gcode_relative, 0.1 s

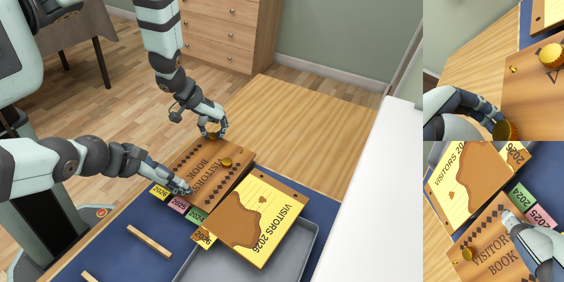R 432 181 145, 21 98 -3, 33 -10 -94, 25, tips 46 87 62, 22 121 81, 4 129 82, -14 119 85. L 397 342 69, -1 -1 -100, -75 -66 1, 21, tips 13 -25 104, 20 -59 106, 5 -57 105, -9 -35 47. Base. Camera 717 -154 595, -40 61 -68, 84 55 1

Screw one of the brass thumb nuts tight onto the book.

T1 G91 G1 X0.0 Y0.0 Z0.0 A0.0 B0.0 C0.0 S28.7
T2 G91 G1 X-0.2 Y0.4 Z-0.2 A-0.4 B-0.2 C-6.8 S5.7
